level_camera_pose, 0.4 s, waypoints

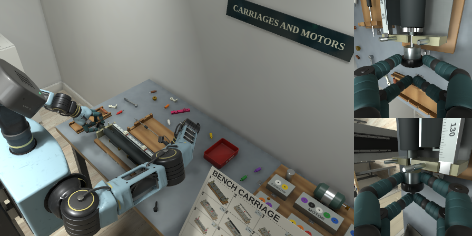R -53 967 757, -56 71 -43, 50 70 50, 21, tips 19 -20 130, 19 18 130, -19 7 127, -19 -6 127. L -350 963 1037, 47 82 34, -58 57 -58, 28, tips 19 20 130, 19 -24 131, -19 -7 126, -19 7 126. Base. Camera 1039, 2 66 75, 100 -3 0
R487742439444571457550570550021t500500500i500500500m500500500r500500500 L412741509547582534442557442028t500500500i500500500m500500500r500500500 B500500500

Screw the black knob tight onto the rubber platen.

R487742439457585469561552560031t500494500i500504500m500505500r500495500 L412741510533592522435539434012t499491497i499518495m500501499r500499499
